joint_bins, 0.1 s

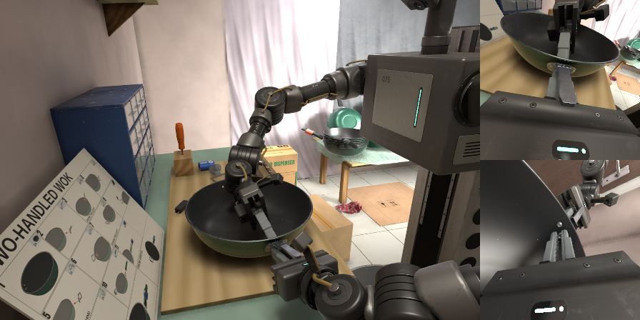R joints 83 -3 -122 61 15 35 -166, 554 212 77, -19 93 -31, 22 35 91, 8. L joints 76 60 -110 92 4 43 -115, 546 249 65, 19 -95 -24, -98 -20 0, 7. Torso joints 596. Base. Camera 695 733 475, -14 -92 -36, -98 17 -5

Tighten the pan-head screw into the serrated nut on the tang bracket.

125 130 139 128 114 130 158 1 128 128 128 128 128 128 128 1 128 128 128 128
